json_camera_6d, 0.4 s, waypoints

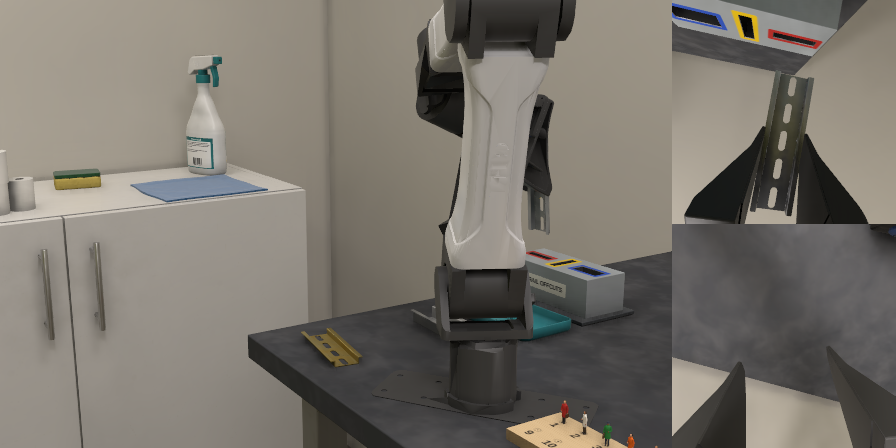R 726 39 773, 1 97 23, -88 -10 47, 75. L 243 -46 1102, 78 28 56, -53 -19 83, 34. Camera 344, -1 -97 -22
{"right": {"position": [0.726, 0.039, 0.773], "rotation": [-0.484, 0.204, -0.851, -0.875, -0.101, 0.473], "gripper": 0.075}, "left": {"position": [0.243, -0.046, 1.102], "rotation": [-0.344, 0.939, 0.002, -0.528, -0.195, 0.827], "gripper": 0.034}}

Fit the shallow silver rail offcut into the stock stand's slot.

{"right": {"position": [0.726, 0.039, 0.773], "rotation": [-0.484, 0.204, -0.851, -0.875, -0.101, 0.474], "gripper": 0.075}, "left": {"position": [0.250, -0.028, 1.102], "rotation": [-0.399, 0.917, -0.017, -0.495, -0.200, 0.845], "gripper": 0.029}}
